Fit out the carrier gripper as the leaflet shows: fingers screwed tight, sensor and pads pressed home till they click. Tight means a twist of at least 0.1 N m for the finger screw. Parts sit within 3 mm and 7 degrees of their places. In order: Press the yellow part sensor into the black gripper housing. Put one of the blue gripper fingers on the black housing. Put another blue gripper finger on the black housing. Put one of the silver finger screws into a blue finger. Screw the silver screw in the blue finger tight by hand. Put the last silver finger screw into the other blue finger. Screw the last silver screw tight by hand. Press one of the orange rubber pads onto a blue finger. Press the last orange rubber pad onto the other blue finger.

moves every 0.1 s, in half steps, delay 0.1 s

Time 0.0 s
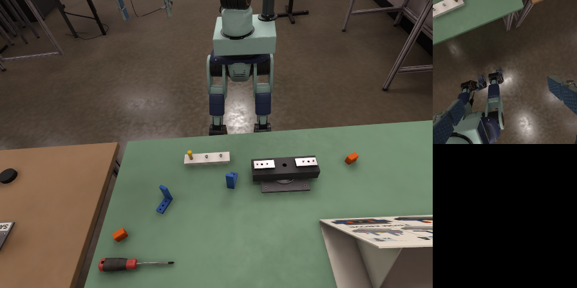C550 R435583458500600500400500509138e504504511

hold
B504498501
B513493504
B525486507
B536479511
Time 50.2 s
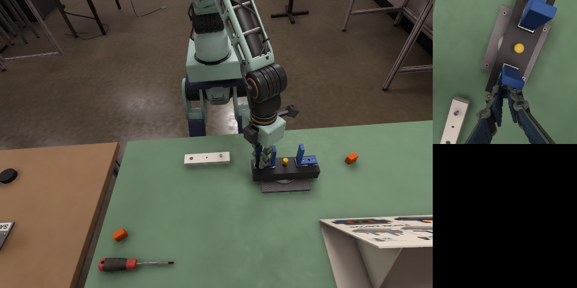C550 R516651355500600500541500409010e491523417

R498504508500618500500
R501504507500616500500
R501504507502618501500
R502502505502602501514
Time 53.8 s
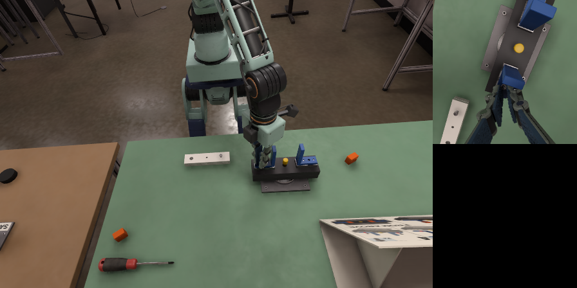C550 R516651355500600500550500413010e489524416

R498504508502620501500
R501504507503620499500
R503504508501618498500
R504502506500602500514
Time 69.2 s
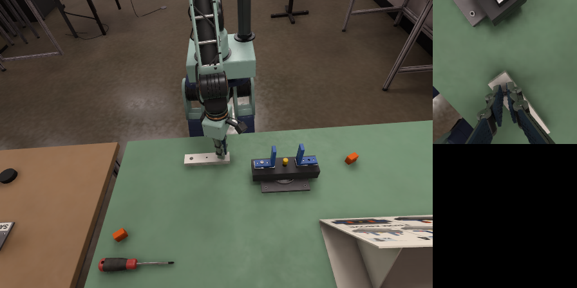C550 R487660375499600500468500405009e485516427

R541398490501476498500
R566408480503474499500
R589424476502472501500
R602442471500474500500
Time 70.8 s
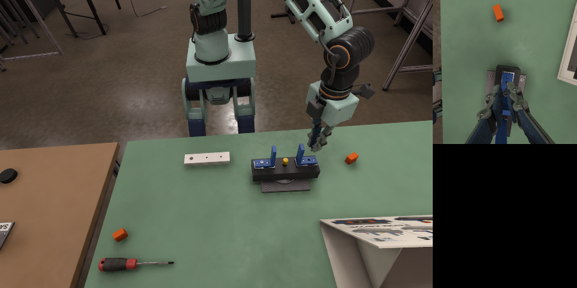C550 R554639356499600501539501408009e508527417

hold
R497500501
hold
hold
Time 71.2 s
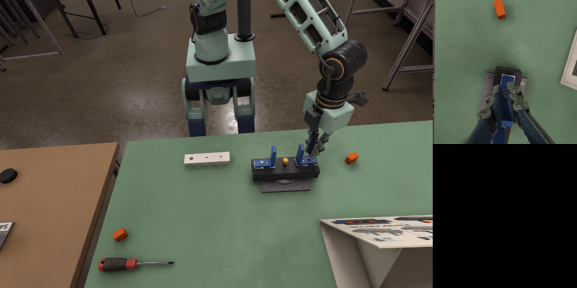C550 R554644356499600500542500409009e508528416

hold
R501508498
R500516496
R500516496
R501510498
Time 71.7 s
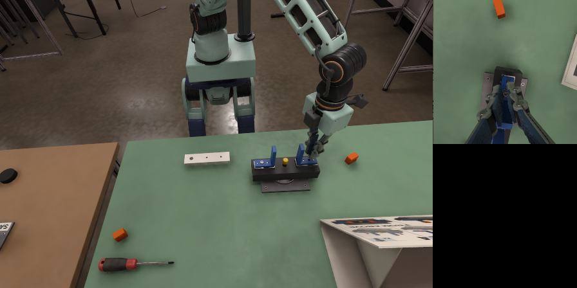C550 R554646356499600500542500409009e509530414

R500510500
R500512500
hold
hold
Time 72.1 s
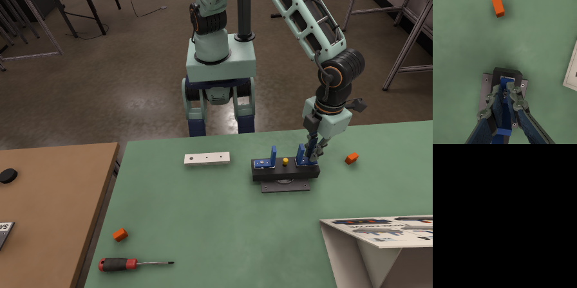C550 R554649356499600500542500409009e509530414

hold
hold
R499508502500474500500
R498512504501450498500
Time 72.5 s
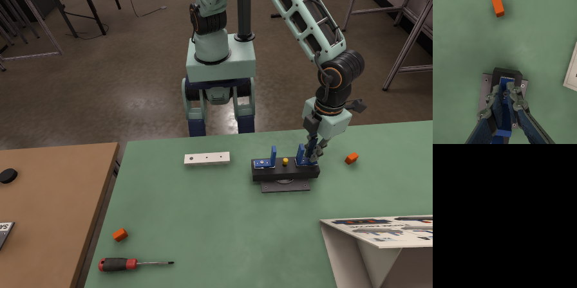C550 R554649356499600500549500413009e509531413

R498510504501444498500
R498504504500456500500
R500504500500516500500
R504504497500580500500
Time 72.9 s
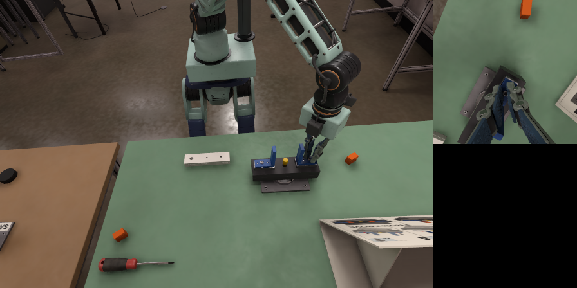C550 R553650356500600499570500428010e506531412

R505504496500608500500
R503504495501616498500
R501504494501618498500
R501504494500618500500
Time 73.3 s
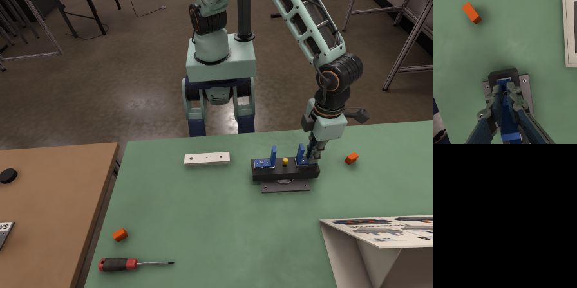C550 R554650355500600500498500400010e512531414

R498504495502616501500
R498504495500600500515
R501502498500520500509
R504502502500436500505
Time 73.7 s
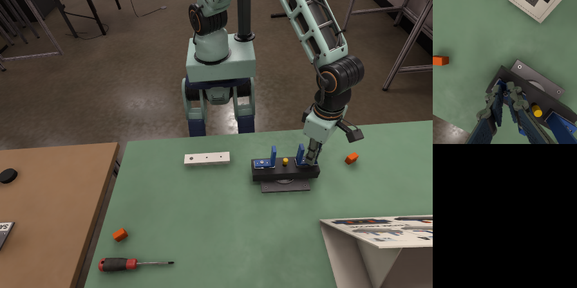C550 R554650354500600500432500427013e517531417

R502500505500394500500
R501498507500386500500
R501500507500384500500e476498490
R499502506498384499500
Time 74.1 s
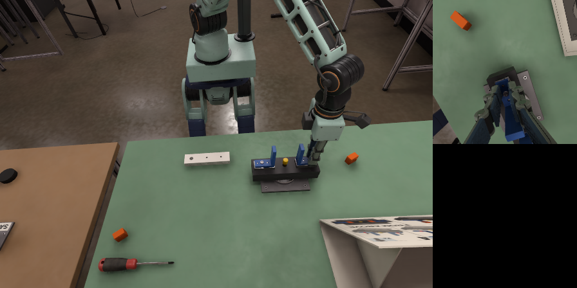C550 R554650355500600500514500401015e511531414

R499504506498386499500
R495506504500402500485
R497506501502480501500
R500506496500568500500
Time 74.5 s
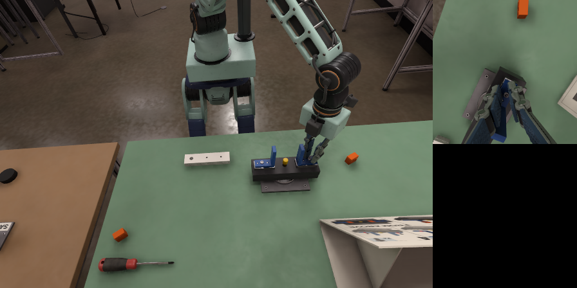C550 R554651356500600500565500424010e507531412

R501504494500610500500
R501504494500620500500
R499504493500620500500
R496504494500618500500
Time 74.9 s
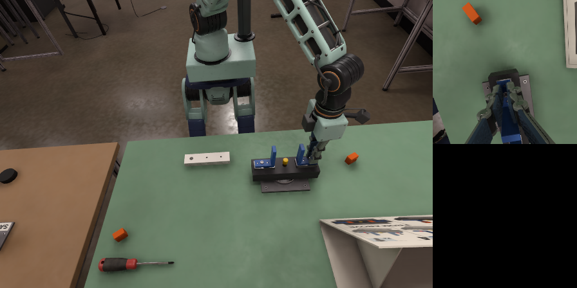C550 R554651355500600500498500400009e512531414

R496504494500618500500
R496504495500602500514
R498502499500522500510
R500498504500436500505
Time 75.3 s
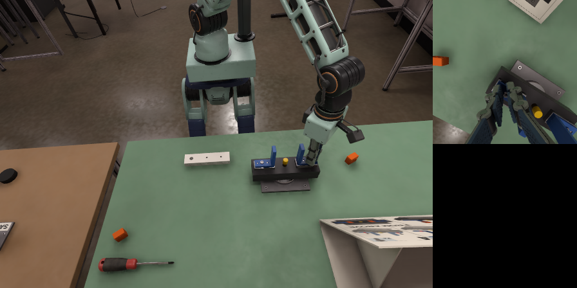C550 R554650354500600500436500423015e517531417

R502498505500396500500
R504498506498386499500
R501500507498384499500e478498491
R499502506500384500500
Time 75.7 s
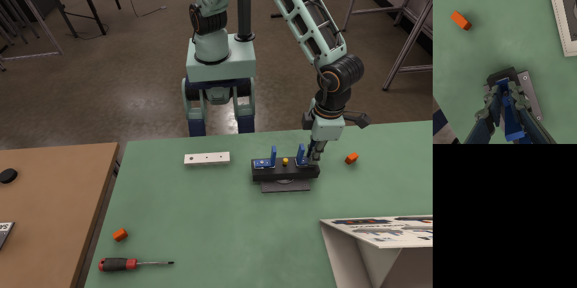C550 R554650355500600500503500400015e512531415

R497504505500386500500
R495506504500402500485
R498506499500484500500
R502506496500570500500
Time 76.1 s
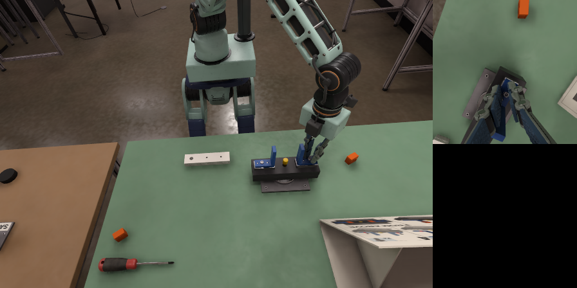C550 R554651356500600500569500427012e507531412

R503504495500608500500
R501504494500618500500
R499504493500618500500
R499504493500618500500
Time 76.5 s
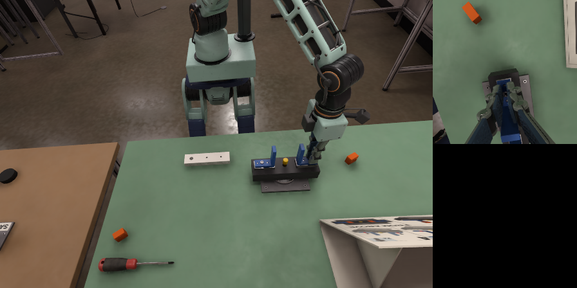C550 R554651355500600500499500400009e512531414

R496504494500620500500
R496504494500612500500
R497504496500570500500
R498504499500526500500
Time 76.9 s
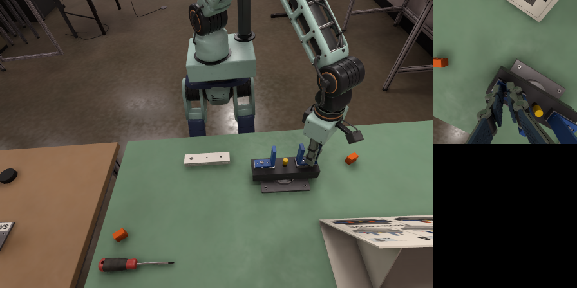C550 R554651354500600500427500432009e518532417

R500504500
hold
R500504500500494500514
R501500503500454500510
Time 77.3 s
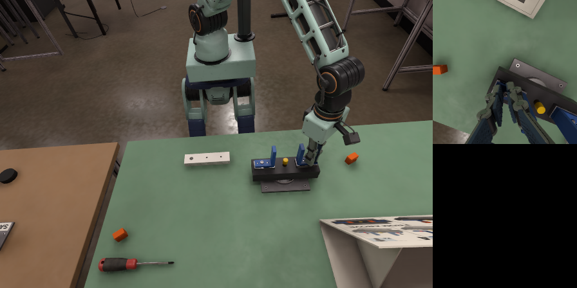C550 R554651354500600500424500435009e519532417

R503498504500410500505
R504498506500390500500
R504498506498384499500
R501500507498386499500
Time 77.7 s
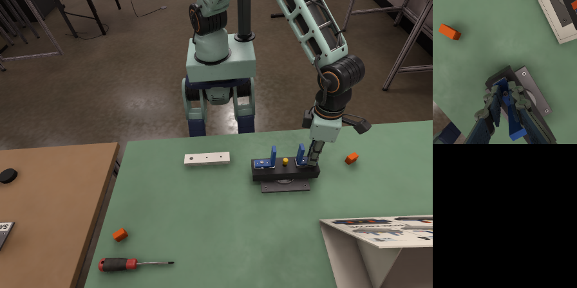C550 R554650355500600500492500400015e513531415

R499502506500386500500e475500487
R497504505500386500500
R497504505500402500485
R497504501500482500500
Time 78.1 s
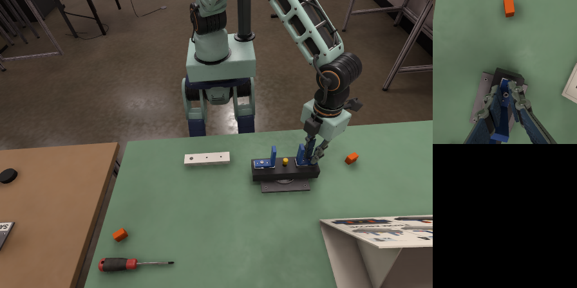C550 R554650356500600500568500426013e507531412

R502504496500568500500
R503504495502608501500
R501504494502618501500
R499504493500618500500
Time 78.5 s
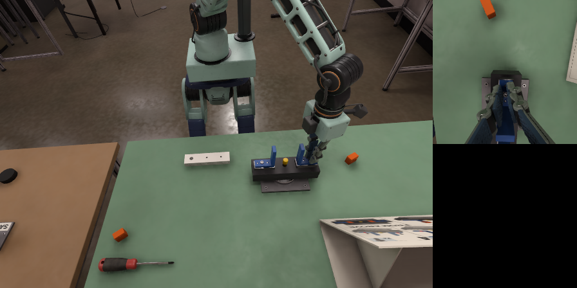C550 R554651355500600500521500402009e510531413

R498504495500620500500
R496504494500618500500
R496502495500602500515
R498500499500520500510
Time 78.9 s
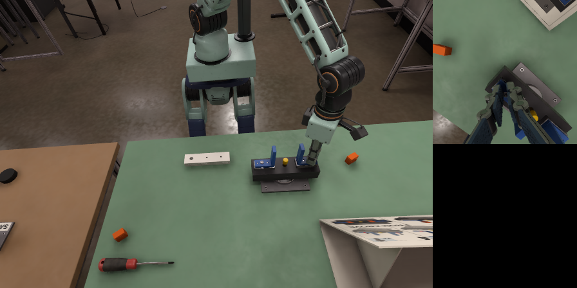C550 R554651354500600500439500421009e516531416

R502498505500434500505
R502498505500394500500
R502498505498386499500e477496493
R501500507498386499500
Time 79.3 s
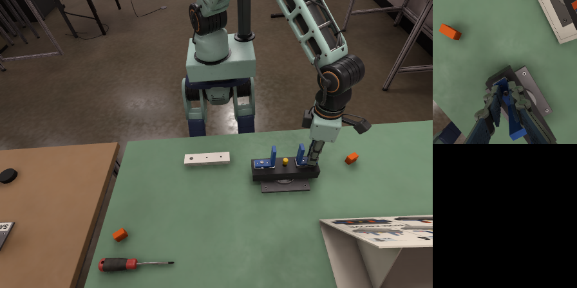C550 R554650355500600500492500400015e513531415

R499502506500386500500
R495504504500386500500
R495504504500400500485
R499504502500482500500
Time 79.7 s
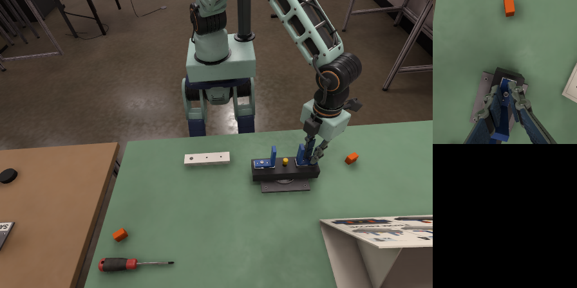C550 R554650356500600500562500422015e508531413

R503504495500568500500
R503504495500608500500
R501504494500618500500
R501504494500618500500
